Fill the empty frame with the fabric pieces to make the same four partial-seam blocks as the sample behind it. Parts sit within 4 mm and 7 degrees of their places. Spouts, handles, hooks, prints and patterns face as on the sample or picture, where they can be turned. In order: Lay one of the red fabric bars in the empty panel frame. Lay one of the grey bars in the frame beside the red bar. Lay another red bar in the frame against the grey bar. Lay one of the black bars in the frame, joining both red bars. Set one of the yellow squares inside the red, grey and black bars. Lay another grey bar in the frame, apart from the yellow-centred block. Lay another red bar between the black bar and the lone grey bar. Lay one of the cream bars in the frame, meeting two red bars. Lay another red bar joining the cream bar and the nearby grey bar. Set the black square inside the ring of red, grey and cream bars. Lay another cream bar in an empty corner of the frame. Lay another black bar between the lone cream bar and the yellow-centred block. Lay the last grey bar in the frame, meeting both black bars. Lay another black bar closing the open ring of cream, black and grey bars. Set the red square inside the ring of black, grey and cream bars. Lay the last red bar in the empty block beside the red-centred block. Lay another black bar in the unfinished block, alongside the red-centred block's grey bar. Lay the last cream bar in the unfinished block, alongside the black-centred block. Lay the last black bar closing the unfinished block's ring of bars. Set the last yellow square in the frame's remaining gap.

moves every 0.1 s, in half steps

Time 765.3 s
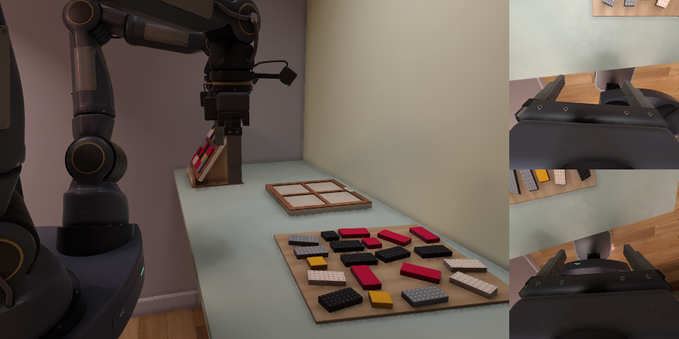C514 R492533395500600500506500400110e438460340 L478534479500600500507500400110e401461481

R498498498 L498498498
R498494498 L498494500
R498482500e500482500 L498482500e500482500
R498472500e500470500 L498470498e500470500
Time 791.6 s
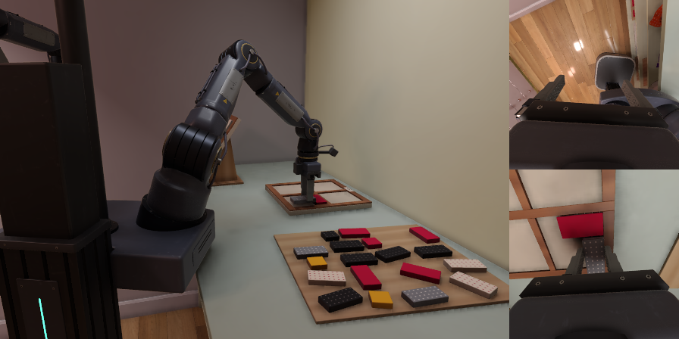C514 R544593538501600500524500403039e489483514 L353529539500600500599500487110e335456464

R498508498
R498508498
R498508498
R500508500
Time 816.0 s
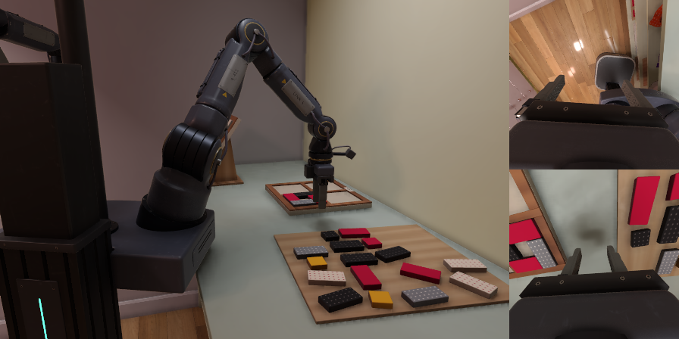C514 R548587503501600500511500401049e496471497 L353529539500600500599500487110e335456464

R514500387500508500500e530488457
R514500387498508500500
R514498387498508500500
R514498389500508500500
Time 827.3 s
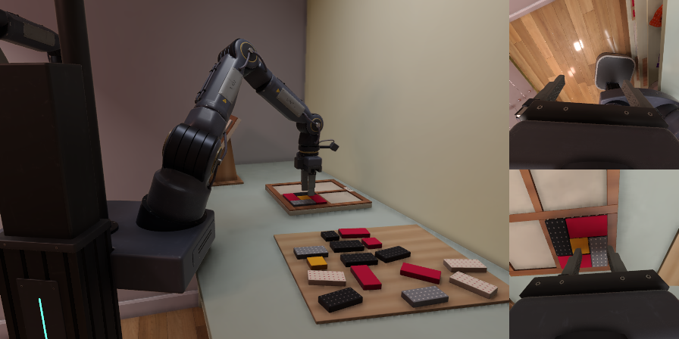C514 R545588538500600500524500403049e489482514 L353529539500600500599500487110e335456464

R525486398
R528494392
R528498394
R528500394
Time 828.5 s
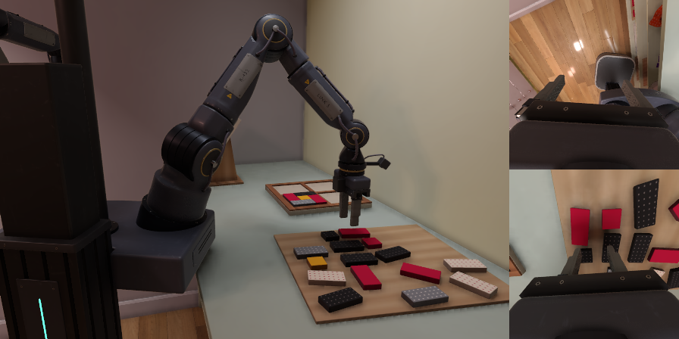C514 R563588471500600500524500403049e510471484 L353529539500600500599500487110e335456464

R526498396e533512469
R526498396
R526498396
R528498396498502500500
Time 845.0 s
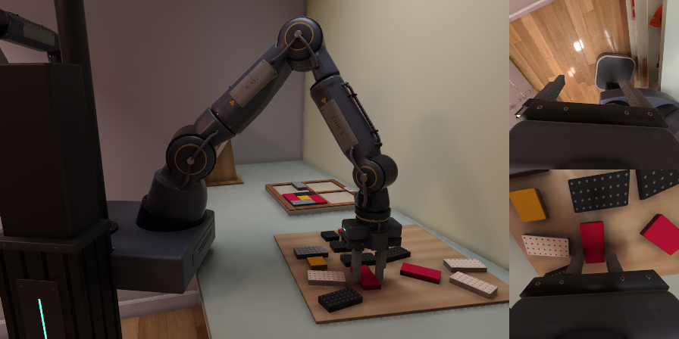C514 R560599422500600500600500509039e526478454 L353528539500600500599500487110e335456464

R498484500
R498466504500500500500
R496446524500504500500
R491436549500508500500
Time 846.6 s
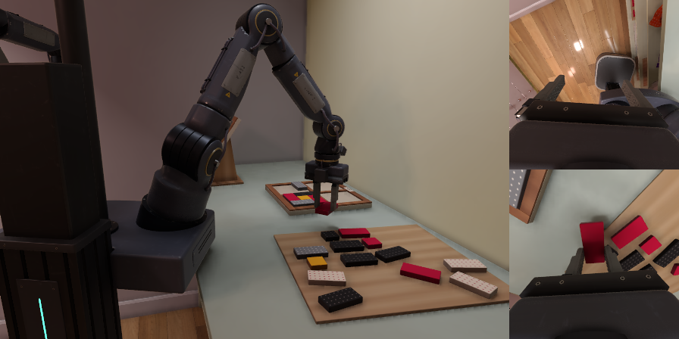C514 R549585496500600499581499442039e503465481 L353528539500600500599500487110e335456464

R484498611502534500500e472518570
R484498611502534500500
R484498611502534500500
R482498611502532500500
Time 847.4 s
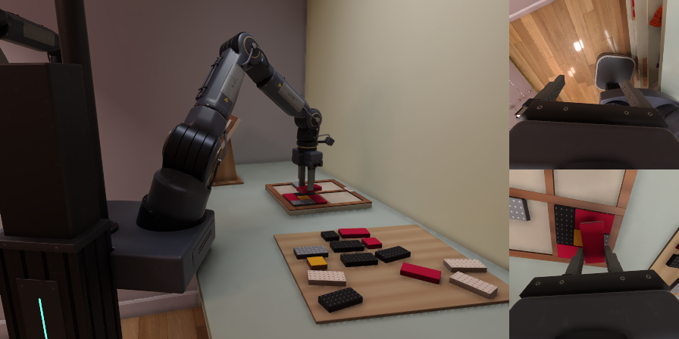C514 R542585544500600499543499410039e491478509 L353529539500600500599500487110e335456464

R484502609502532500500
R484504605502530500500e479558556
R485512599502522498500
R486522585500514498500
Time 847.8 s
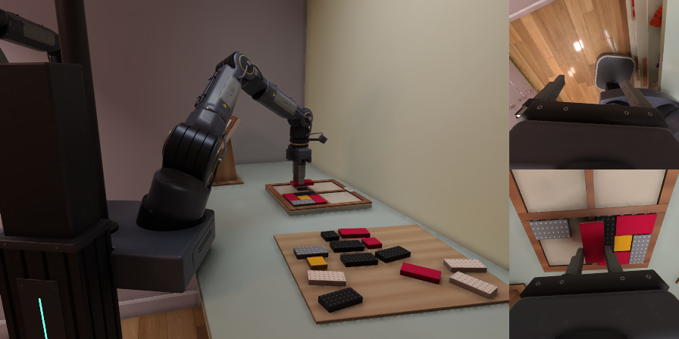C514 R539587566500600500526499403039e486490521 L353529539500600500599500487110e335456464

R491524551
R498520524502502500500
R501510506
R500504500
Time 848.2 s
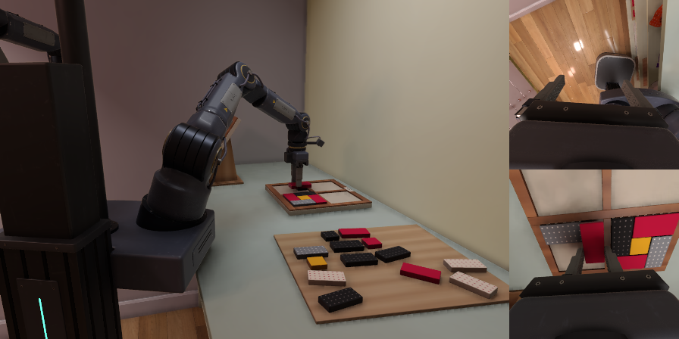C514 R539591572500600500524500403039e487497525 L353529539500600500599500487110e335456464

hold
hold
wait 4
R500498496
hold
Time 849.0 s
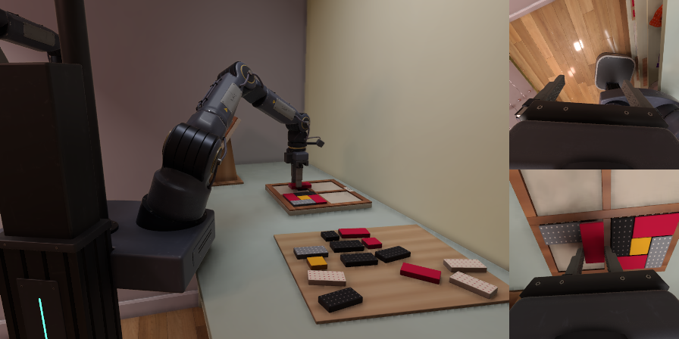C514 R539591571500600500524500403039e487497525 L353529539500600500599500487110e335456464

hold
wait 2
R500504500
R498508500
R498510498
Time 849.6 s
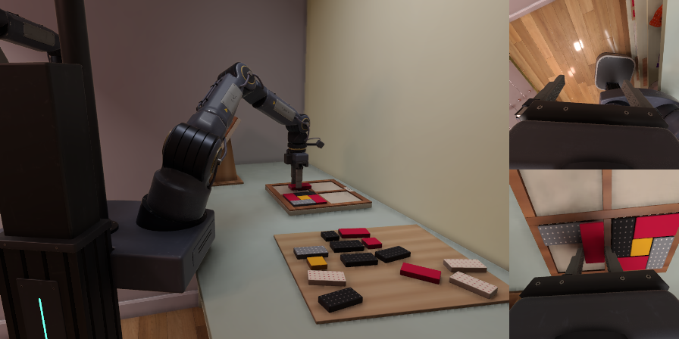C514 R538593572500600500524500403039e487497525 L353529539500600500599500487110e335456464

R500508498
R500508498
R500508498
R500508498
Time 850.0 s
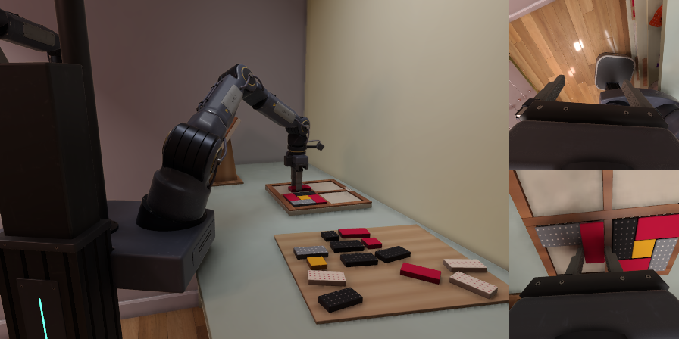C514 R539595572500600500524500403039e487498525 L353529539500600500599500487110e335456464

R500508498
R498508498
R498506498
hold
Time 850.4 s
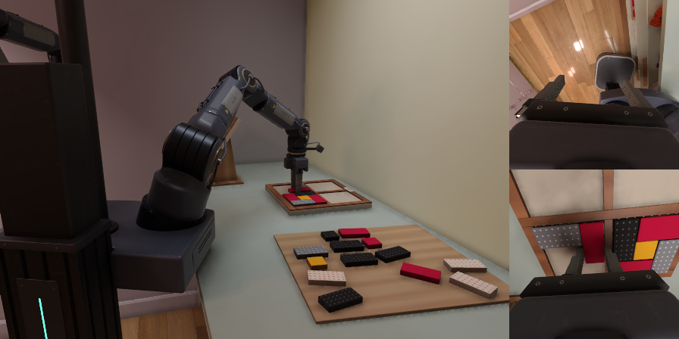C514 R538597572500600500524500403039e487499526 L353529539500600500599500487110e335456464

hold
R500498498500500500510
R500498498500500500505
hold
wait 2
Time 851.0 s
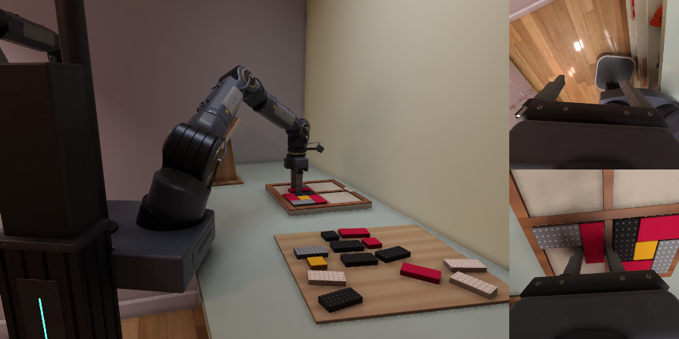C514 R538597571500600500524500403044e487499526 L353529539500600500599500487110e335456464

hold
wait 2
R500484496
R505468490500500500505
R517460463500494500500
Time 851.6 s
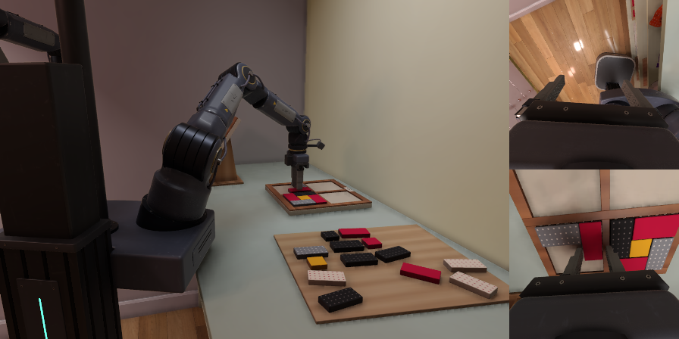C514 R539592570500600500525500403044e487497525 L353529539500600500599500487110e335456464

R530460432500486500500
R540472411500476500500
R545486406500468500500
R547494404500464500500e534468459
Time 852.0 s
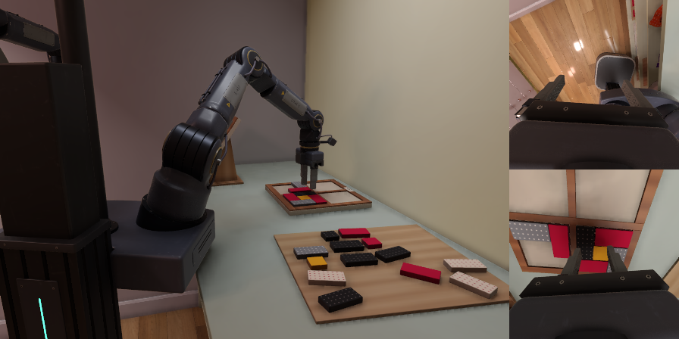C514 R548588551500600500543500410049e492487516 L353529539500600500599500487110e335456464

R545496406500462500500
R543498403498460500500
R543498405498462500500
R545498406500462500500
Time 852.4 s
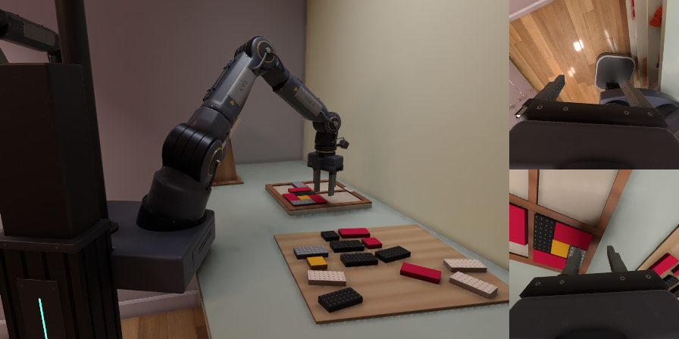C514 R557587533500600500564500424049e501481506 L353528539500600500599500487110e335456464

R545498406500462500500
R545498404500462500500
R545498404500460500500
R545498406500460500500
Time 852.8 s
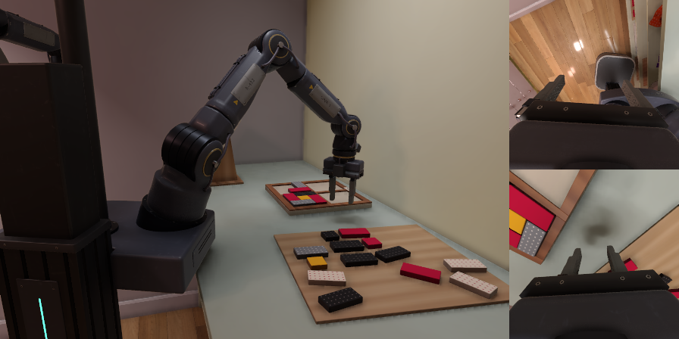C514 R567587513500600500584500445049e510478495 L353528539500600500599500487110e335456464

R545498406500462500500e534498459
R543498405500462498500
R543500405500460498500
R543498405500460500500
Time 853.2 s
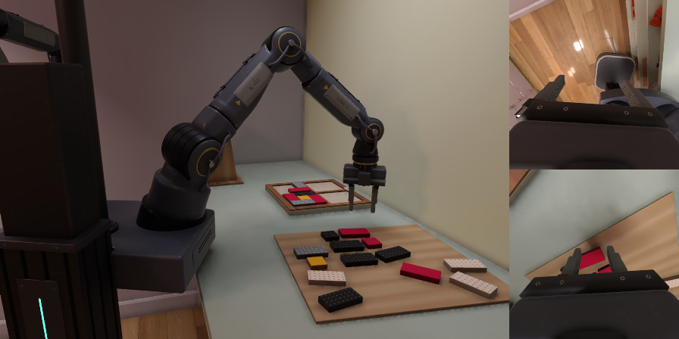C514 R578588490500600501597500475049e517478485 L353529539500600500599500487110e335456464

R545498406498462500500
R545498406498462500500
R543498405500462500500
R543498403500460498500
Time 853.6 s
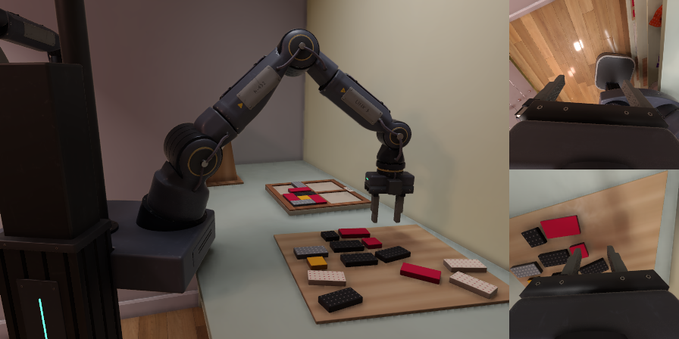C514 R587587470500600500600500504049e525480475 L353528539500600500599500487110e335456464

R543498403500460498500
R545498404500462500500
R545498406500462500500
R545498406500460500500
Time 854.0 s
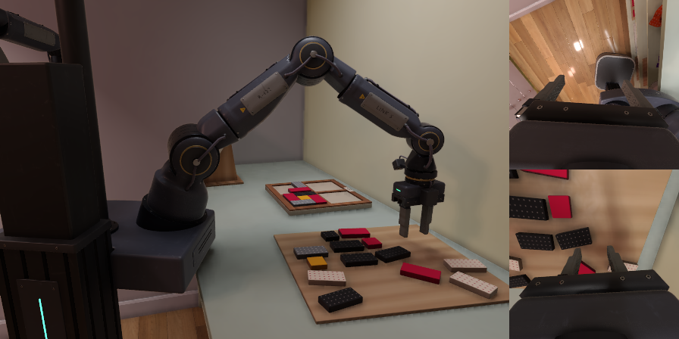C514 R597587450500600500595500532049e532486464 L353528539500600500599500487110e335456464

R543498405500460498500e530538457
R543500403500462498500
R543504403500466498500
R542512409500476500500
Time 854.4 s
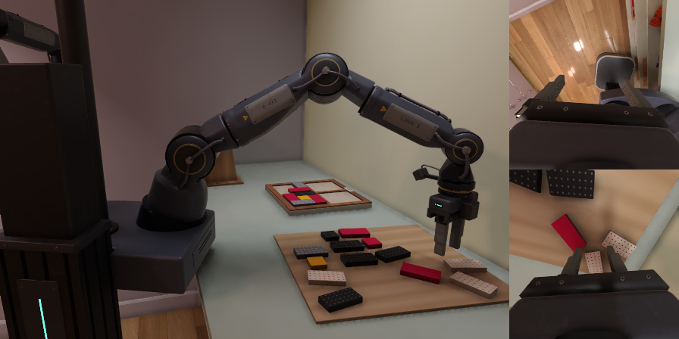C514 R607588429500600500583500556049e539495454 L353528539500600500599500487110e335456464

R535520421500484500500
R523524450
R510520477
R501510494
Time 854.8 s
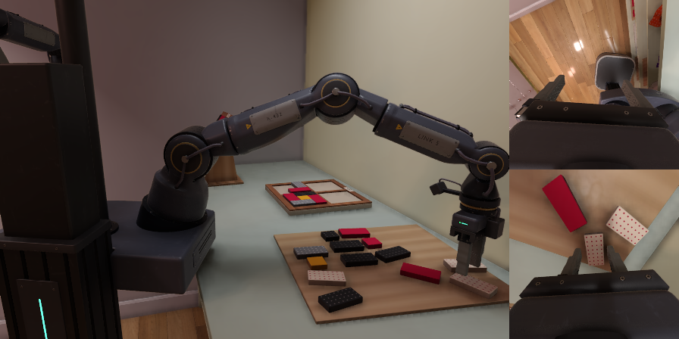C514 R611593420500600500580500560049e543506446 L353528539500600500599500487110e335456464

hold
hold
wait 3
R498498502
hold
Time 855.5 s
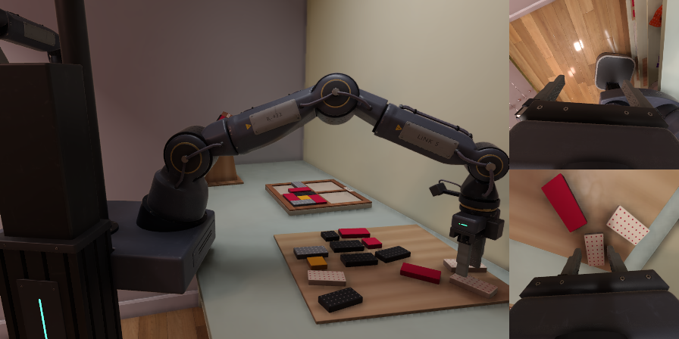C514 R611593420500600500580500560049e543506446 L353528539500600500599500487110e335456464

R498498502
hold
hold
R498510500500498500500
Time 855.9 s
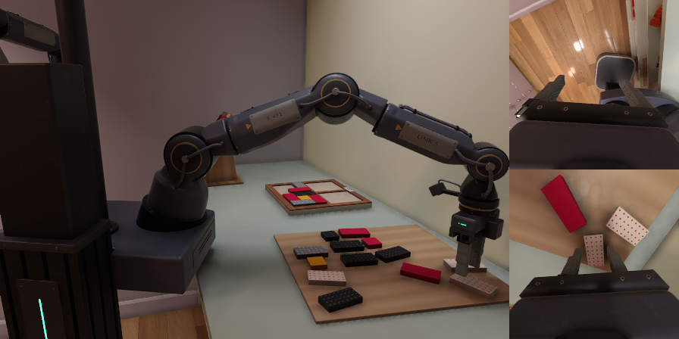C514 R611593421500600500580500560049e543506446 L353528539500600500599500487110e335456464

R498520500
R498524500
R498518500
R498512500
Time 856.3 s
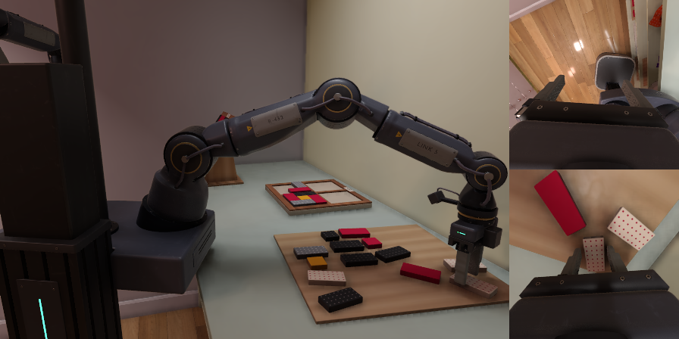C514 R611598421500600500580500560049e544508446 L353528539500600500599500487110e335456464

R498508500500500498485
R498504500
R498500500500500500500
R498500500
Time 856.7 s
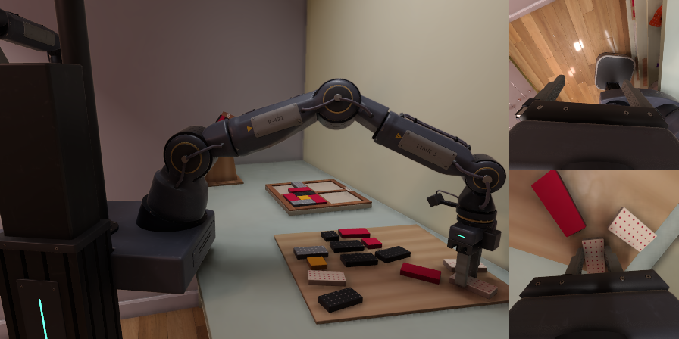C514 R611599421500600500580500560039e544509446 L353528539500600500599500487110e335456464

hold
hold
R498500500500500500493
hold
R498500500500500500504
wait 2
R498486500
R496468502
R488446517
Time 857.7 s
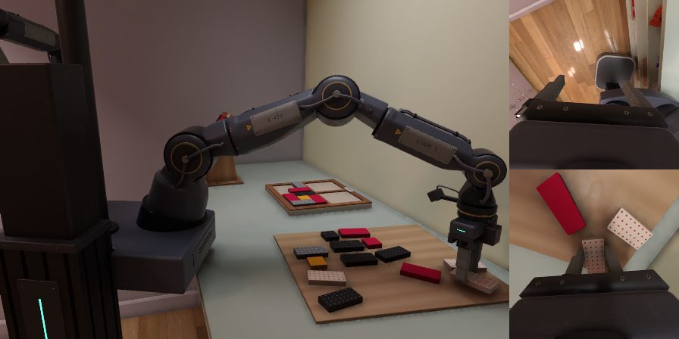C514 R611595421500600500580500560039e543507446 L353528539500600500599500487110e335456464

R477434536500502500500
R464444563500504500500
R452464582500506500500
R447482592500506500500
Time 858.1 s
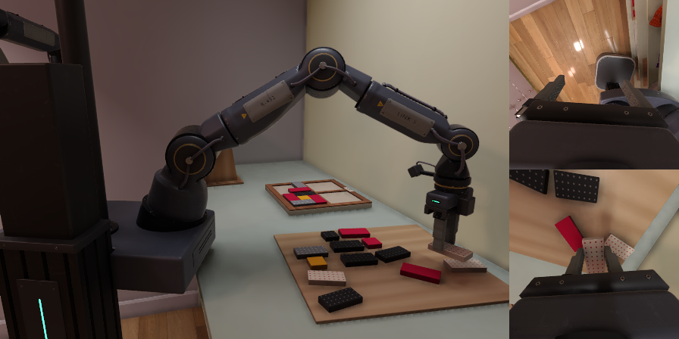C514 R603585436501600500582499558039e537492454 L353528539500600500599500487110e335456464

R447492596500506502500
R445496593500508502500e465458549
R445498593500508500500
R445498597500508500500
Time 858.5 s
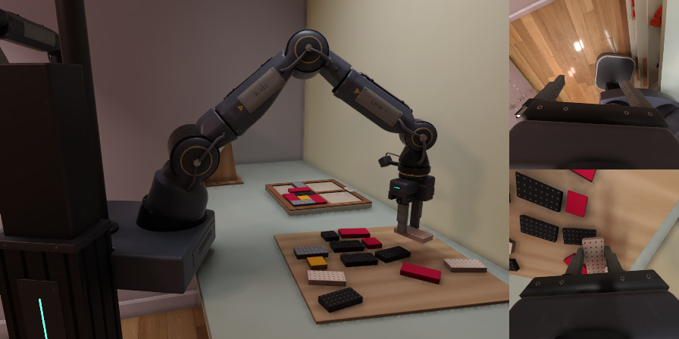C514 R591585457501600500585500553039e529482464 L353528539500600500599500487110e335456464

R445498595500508500500
R447498592500508500500
R447498594502508500500
R445498595502508502500
